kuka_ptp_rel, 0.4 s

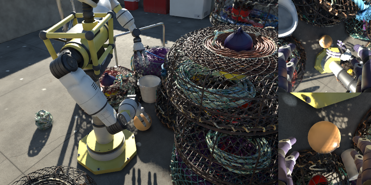R joints 30 1 -98 81 24 -54 -44, 292 265 229, 6 41 -91, -75 62 23, 201, tips 29 -114 234, 29 113 235, -29 113 235, -29 -113 234. L joints 35 116 -86 126 -52 30 -85, 269 641 604, 19 -43 -88, 45 -76 47, 202, tips 30 116 235, 29 -116 234, -29 -116 235, -29 115 235. Torso joints 495. Camera 684 -1370 1676, -18 80 -57, 98 18 -7

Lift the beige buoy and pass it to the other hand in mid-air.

R: PTP_REL {A1 -1.04, A2 -7.29, A3 -3.59, A4 -16.93, A5 2.46, A6 10.18, A7 -9.28}
R: GRIP(201.7)
